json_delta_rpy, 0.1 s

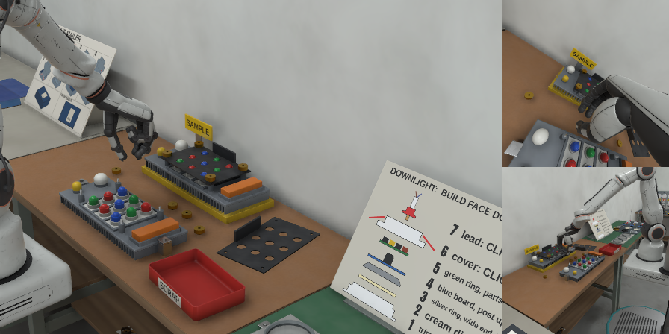R 569 231 134, 1 0 -100, 98 -18 1, 18, tips 22 47 175, 33 88 177, 9 86 177, -14 57 92, -30 55 83. Base. Camera -460 -1275 909, 64 65 -41, 72 -69 1

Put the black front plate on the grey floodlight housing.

{"arm": {"position": {"x": 6.6, "y": -12.5, "z": 0.7}, "rotation": {"roll": 0.1, "pitch": 0.0, "yaw": 4.1}, "grip": 0.09, "thumb": {"thumb_x": 0.2, "thumb_y": 6.3, "thumb_z": -1.1}, "index": {"index_x": 0.0, "index_y": -3.6, "index_z": -0.9}, "middle": {"middle_x": 0.1, "middle_y": -2.9, "middle_z": -0.6}, "ring": {"ring_x": 0.1, "ring_y": 0.4, "ring_z": -2.1}, "little": {"little_x": -0.5, "little_y": 0.5, "little_z": -1.5}}}
